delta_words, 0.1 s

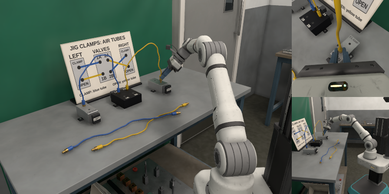R 76 510 1333, -67 74 -2, -3 0 100, 13. Base. Camera 598, -1 43 90, 100 3 0

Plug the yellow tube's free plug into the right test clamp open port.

R down 6 close 13 B500500500
